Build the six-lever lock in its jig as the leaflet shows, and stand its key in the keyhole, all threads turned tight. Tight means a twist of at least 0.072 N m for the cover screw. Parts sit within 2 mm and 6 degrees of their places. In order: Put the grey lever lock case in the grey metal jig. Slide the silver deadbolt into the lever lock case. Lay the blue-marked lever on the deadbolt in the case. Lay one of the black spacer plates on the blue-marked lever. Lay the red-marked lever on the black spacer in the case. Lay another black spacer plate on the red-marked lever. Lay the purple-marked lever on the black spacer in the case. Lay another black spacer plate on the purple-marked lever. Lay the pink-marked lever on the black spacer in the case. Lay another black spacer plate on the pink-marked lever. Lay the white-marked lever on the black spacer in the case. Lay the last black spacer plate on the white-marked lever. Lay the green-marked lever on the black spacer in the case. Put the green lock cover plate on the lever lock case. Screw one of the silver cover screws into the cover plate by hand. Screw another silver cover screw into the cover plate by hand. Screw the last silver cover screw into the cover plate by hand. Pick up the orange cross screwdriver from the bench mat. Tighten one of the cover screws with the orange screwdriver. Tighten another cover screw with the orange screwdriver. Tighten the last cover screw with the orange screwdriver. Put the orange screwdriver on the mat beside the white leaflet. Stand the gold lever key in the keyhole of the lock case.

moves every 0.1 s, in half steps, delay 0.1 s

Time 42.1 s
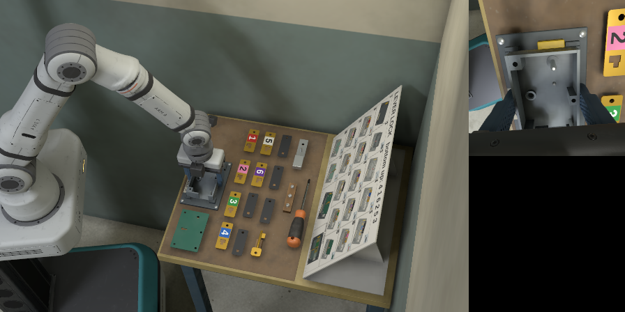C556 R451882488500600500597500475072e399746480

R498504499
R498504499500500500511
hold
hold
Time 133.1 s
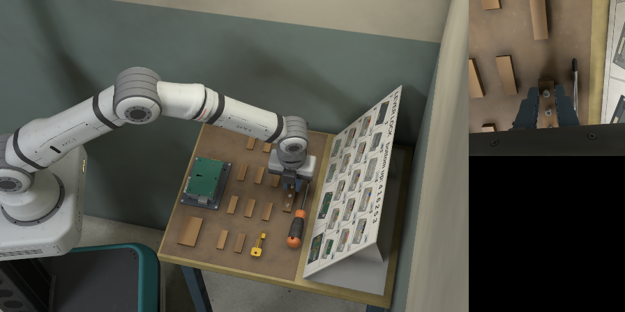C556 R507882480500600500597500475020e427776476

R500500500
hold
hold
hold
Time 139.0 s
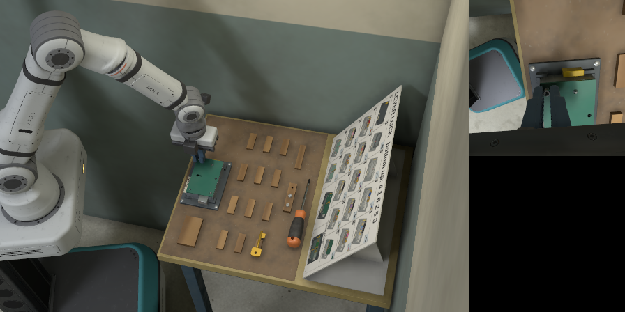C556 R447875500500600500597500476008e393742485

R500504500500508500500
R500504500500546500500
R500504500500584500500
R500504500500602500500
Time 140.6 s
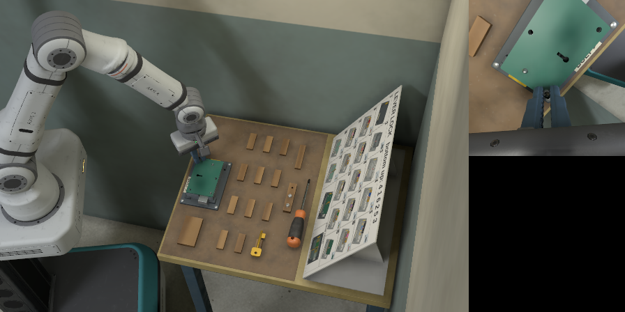C556 R447876501500600501407500463008e393743486

R499504494497608500500
R499504494497608500500
R497504495499608502500
R497504495499606502500
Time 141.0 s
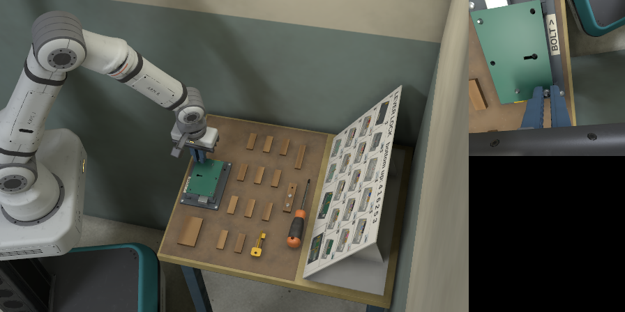C556 R447876501500600500409500541008e394743486

R497504495499600502500
R497504495499564502500
hold
hold
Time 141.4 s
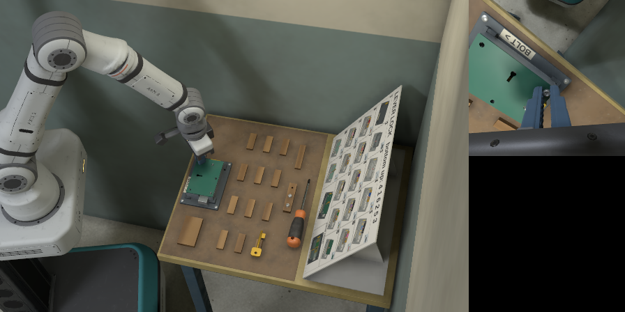C556 R447876501500600501453499588008e394743485

hold
R495504496497500500510
R495504496497500500506
R495504496499500502500
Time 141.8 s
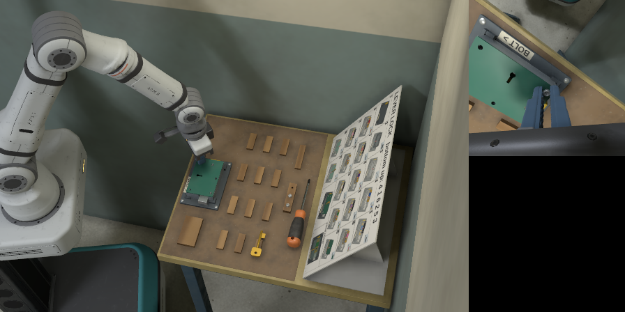C556 R447876501501600500454500589008e393743486

hold
hold
hold
R500500500500476500500
R500500500500432500500
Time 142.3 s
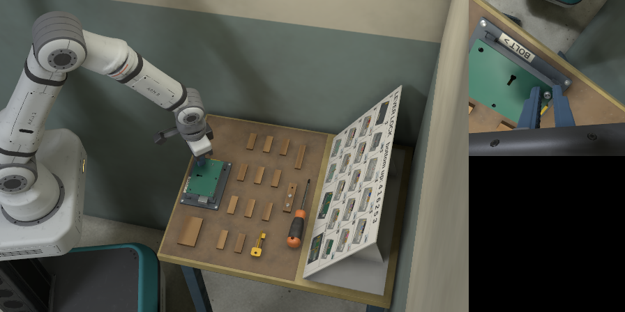C556 R447876500500600500454500589014e394743486

R500498500500400500500
R500498500500390500500
R500498500500388500500
R502500501502388501500
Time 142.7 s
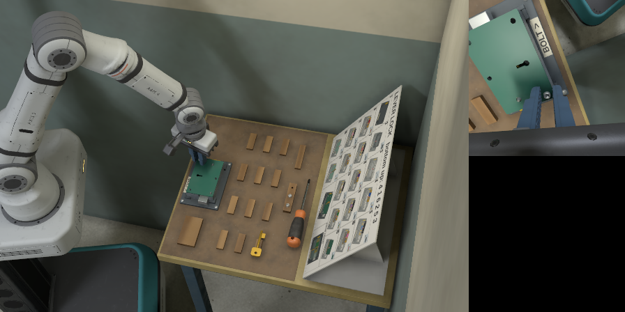C556 R447876500500600500410500544014e393743486

R502498501502388501500
R500498500500388500500
R500498500500388500500
R499500502500390500500
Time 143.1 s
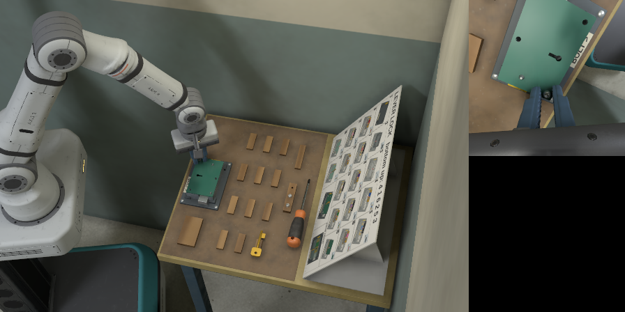C556 R447876500500600500407500462014e393743486

R500500500500390500500
R500500500500388500500
R500500500502388501500
R500500500502388501500
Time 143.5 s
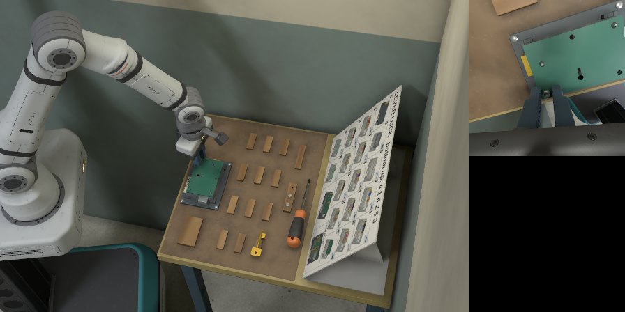C556 R447876501500600500466500406014e393743486

R500500500500388500500
R500500500500388500500
R500500500500390500500
R500500500500390500500
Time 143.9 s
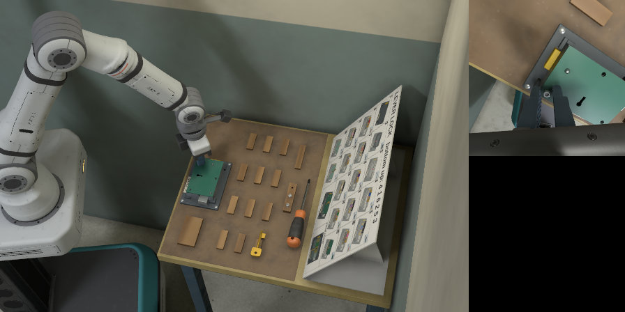C556 R447876501500600500547500412014e394743486

R500498500500388500500
R500498500500388500500
R500500500502388501500
R500500500502388501500
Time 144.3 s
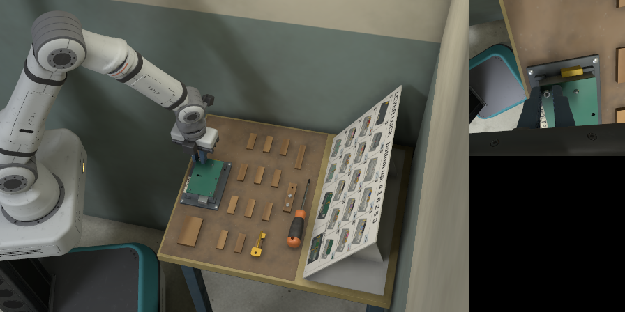C556 R447876501500600500597500476014e393743486

R500500500500390500500
R500500500501390498500
R500500500500388500500
R498500499500388500500
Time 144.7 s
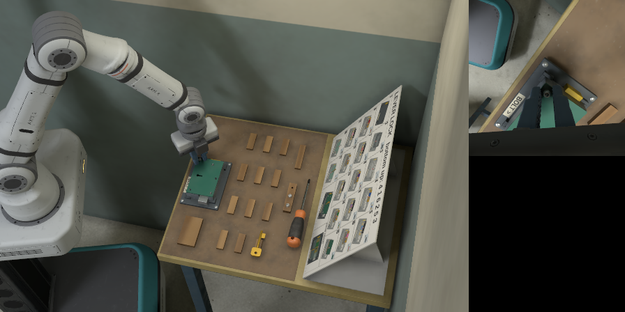C556 R447876501500600500583500556014e394743486

R500500500500388500500
R500498500502388501500
R500498500502414501500
R500500500500458500500
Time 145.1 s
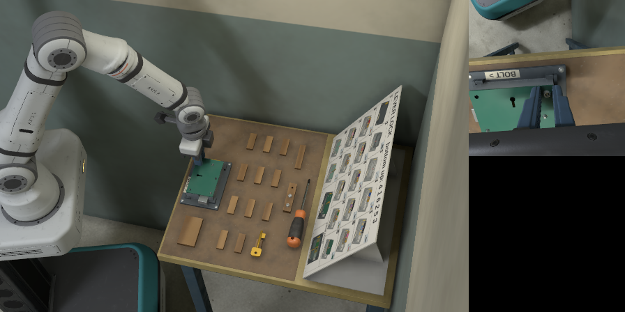C556 R447876501500600500514500599014e394743486

hold
hold
R500500500500502500493
hold
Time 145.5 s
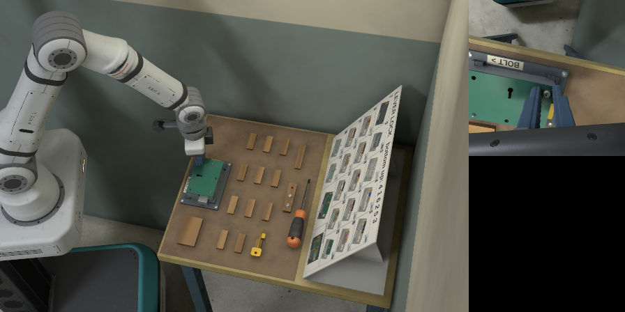C556 R447876501500600500495500600014e394743486

hold
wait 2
R500500500500500500497
R500500500500524500500
R500500500500568500500
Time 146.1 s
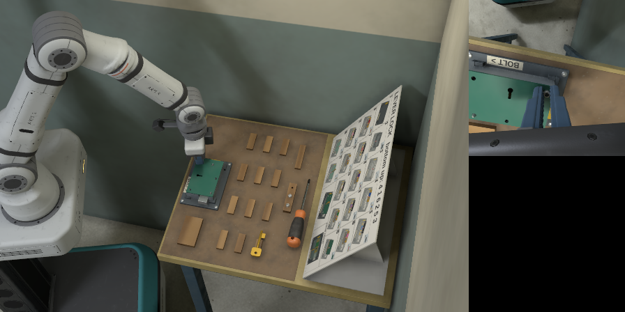C556 R447876501500600500496500600008e394743486

R500500500500600500500
R500500500500610500500
R500500500498612499500
R500500500498612499500
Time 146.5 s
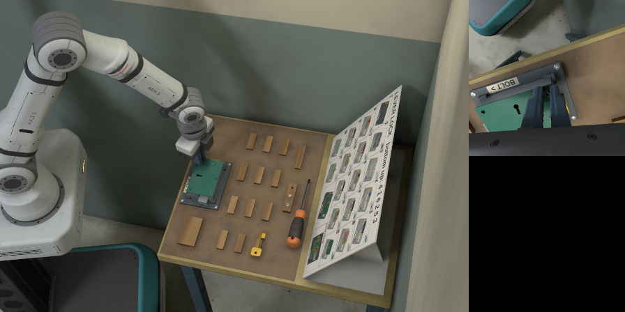C556 R447876501500600500557500582008e394743486

R500500500500612500500
R500500500500612500500
R500500500500612500500
R500500500500610500500
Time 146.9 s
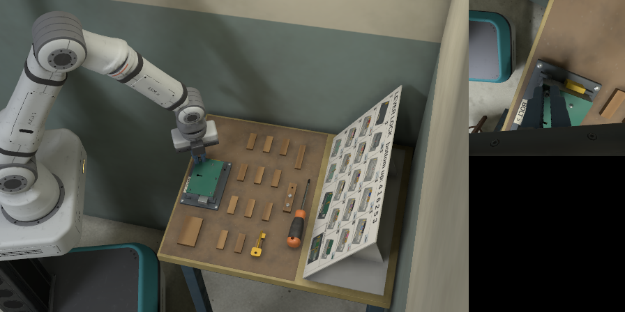C556 R447876501500600500599500512008e394743486

R500500500500610500500
R500500500499612502500
R500500500499612502500
R500500500498612499500
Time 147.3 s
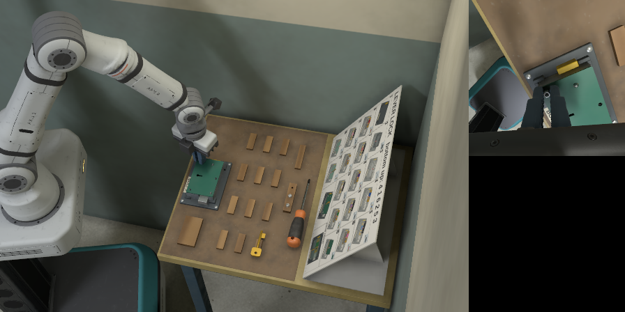C556 R447876501500600500576500435008e394743486

R500500500498612499500
R500500500500612500500
R500500500500610500500
R500500500500610500500
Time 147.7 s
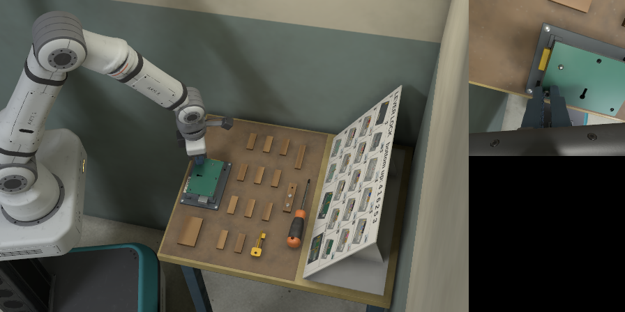C556 R447876501500600500502500400008e394743486

R500500500500612500500
R500500500500612500500
R500500500500612500500
R500500500498612499500
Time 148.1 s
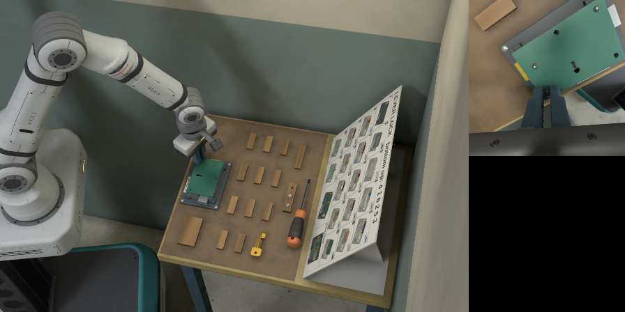C556 R447876501500600500428500431008e394743486

R500500500498612499500
R500500500500610500500
R500500500500610500500
R500500500500612500500
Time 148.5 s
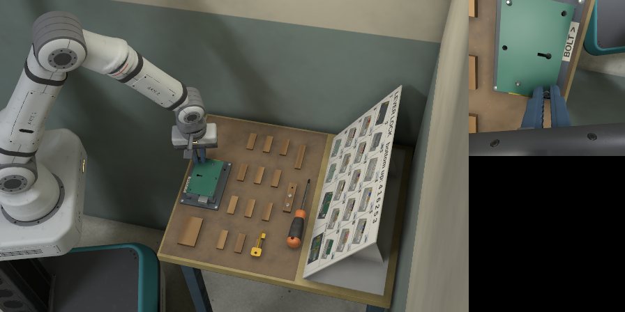C556 R447876501500600500400500507008e394743486

R500500500500612500500
R500500500500612500500
R500500500498586499500
R500500500498542499500
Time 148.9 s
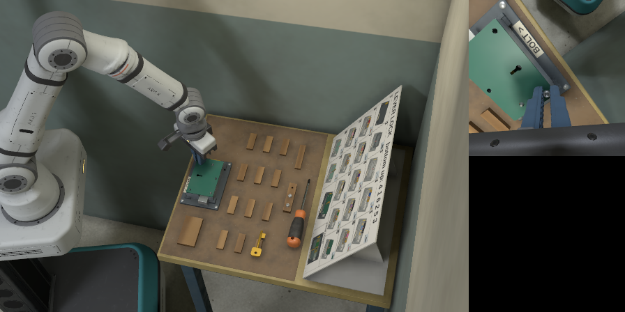C556 R447876501500600500439500579008e394743486

hold
hold
R500498500500500500506
hold
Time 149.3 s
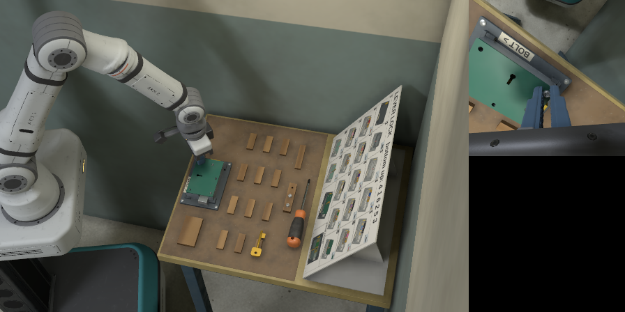C556 R447876501500600500455500589008e394743486

hold
hold
R498500499500492500500
R498500499500452500500
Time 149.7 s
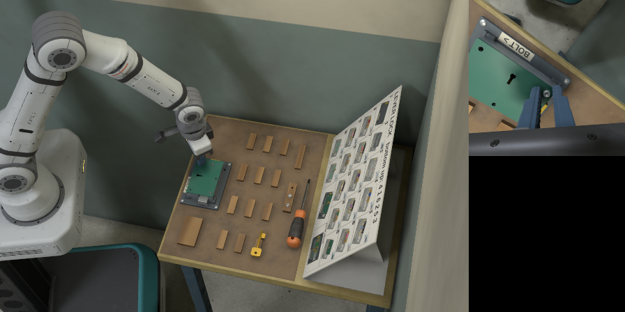C556 R447876501500600500454500589014e393743486

R500500500502412501500
R500500500502394501500
R500500500500390500500
R500498500500388500500
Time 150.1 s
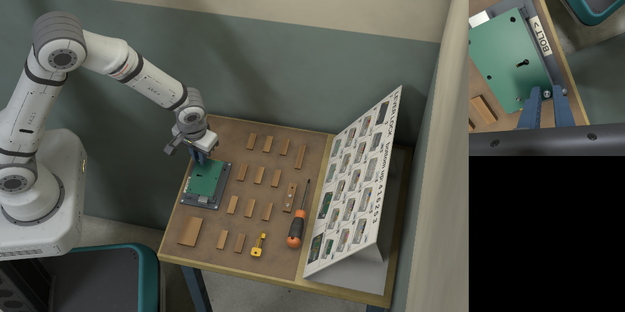C556 R447876501500600500410500544014e394743486

R500498500500388500500
R500500500500388500500
R500500500502388501500
R500500500502388501500
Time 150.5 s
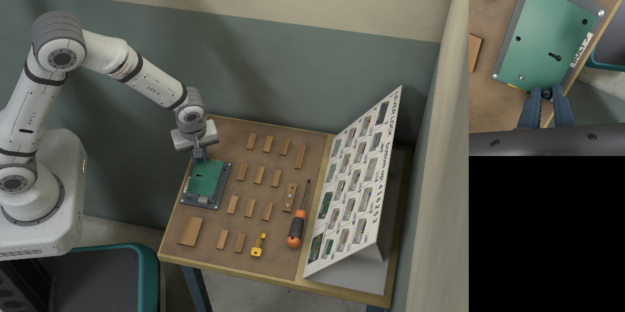C556 R447876501500600500407500462014e393743486

R500500500500388500500
R500500500500390500500
R500498500500390500500
R500498500502388501500
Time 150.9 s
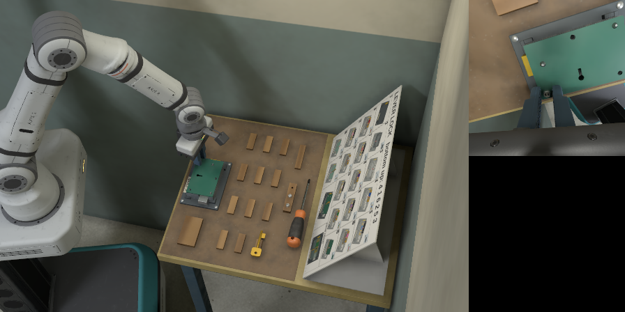C556 R447876501500600500466500406014e394743486

R500500500502388501500
R500500500500388500500
R500500500500388500500
R497500500500388500500
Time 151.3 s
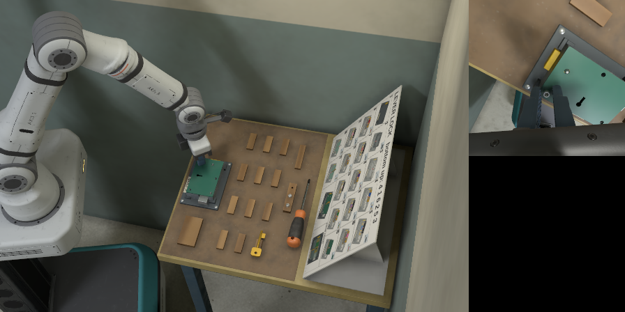C556 R447876501500600500547500412014e394743486

R500500500500390500500
R500500500500390500500
R500500500502388501500
R500500500502388501500
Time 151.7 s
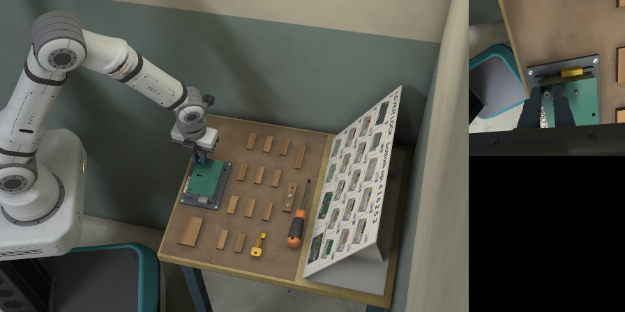C556 R447876501500600500597500476014e394743486

R500498500500388500500
R500498500501388498500
R500500500501390498500
R498500499500390500500
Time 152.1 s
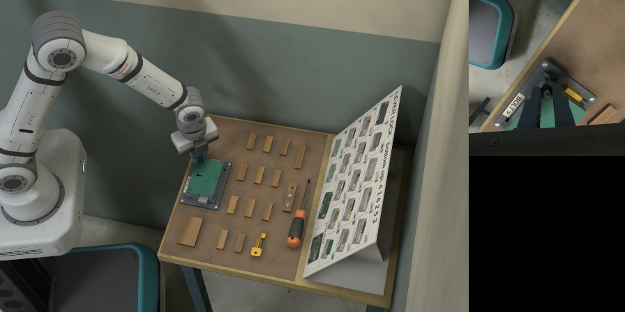C556 R447876501500600500583500556014e393743486

R498500499500388500500
R500500500500388500500
R500500500500396500500
R500500500500434500500
